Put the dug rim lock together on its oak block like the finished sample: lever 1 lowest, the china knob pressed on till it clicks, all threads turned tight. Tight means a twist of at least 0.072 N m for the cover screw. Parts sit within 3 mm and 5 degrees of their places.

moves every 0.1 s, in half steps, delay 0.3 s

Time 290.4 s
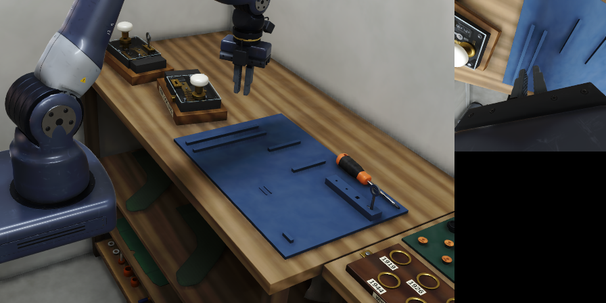C532 R522657563499600499594501466014e464557519

R587500403498466499500
R587498405499468498500
R586498407499468498500
R587500405498466499500
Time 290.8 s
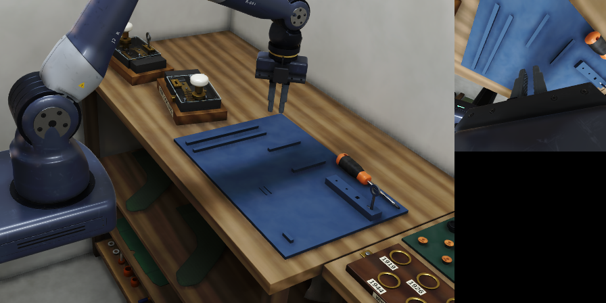C532 R541657542499600498600501490014e473560512

R584500408498466499500
R586502407499466498500
R586514407499468498500
R583526410498468499500
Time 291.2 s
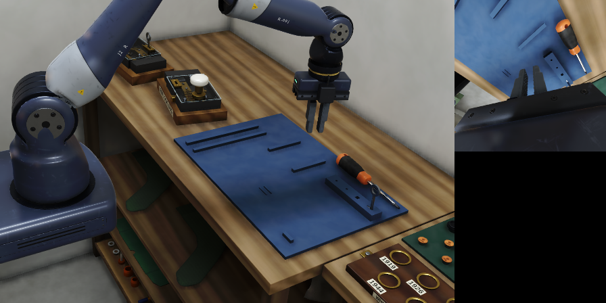C532 R560657521500600497599501515014e484567504

R570538423498472499500
R553540439499478498500
R532530463499488498500
R515516483501494498500
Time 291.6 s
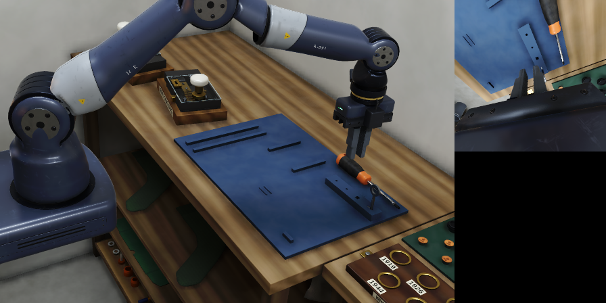C532 R579660501500600496592501539014e497580496

R504506493
hold
R498498501
hold
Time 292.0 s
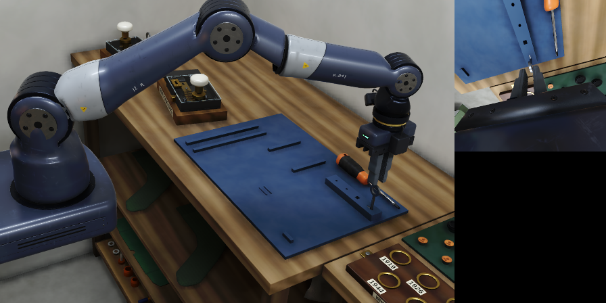C532 R587667491501600496587501550014e504590492

hold
hold
R498498501
R497498503
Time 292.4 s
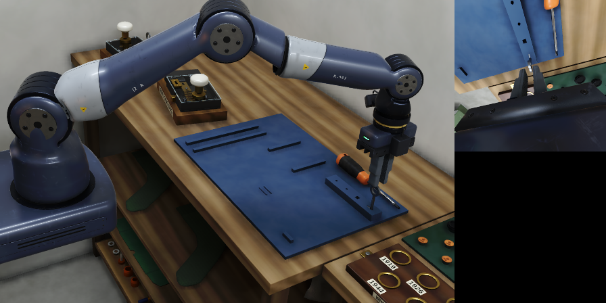C532 R587667491502600496587500550014e504590491

hold
hold
hold
R496512499
R497524497498500499500
